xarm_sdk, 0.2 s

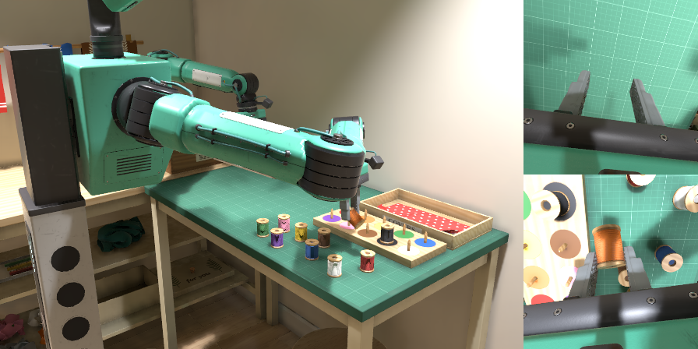R 519 -360 905, 2 -10 -100, -96 -28 1, 32. L 536 156 960, 2 -15 -99, -99 -12 0, 50. Base. Camera -277 -1254 1395, 49 81 -31, 85 -52 -2
right.set_servo_cartesian([519.2, -360.0, 905.2, 179.7, -5.6, -74.0])
right.set_gripper_position(251)
left.set_servo_cartesian([536.2, 156.1, 960.3, -180.0, -8.4, -83.2])
left.set_gripper_position(384)
base.move(0.0, 0.0, 0.0)

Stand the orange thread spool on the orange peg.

right.set_servo_cartesian([535.9, -349.6, 908.2, 179.6, 1.9, -75.5])
right.set_gripper_position(182)
left.set_servo_cartesian([536.4, 156.2, 960.2, -180.0, -8.4, -83.2])
base.move(-0.1, -0.1, 0.0)
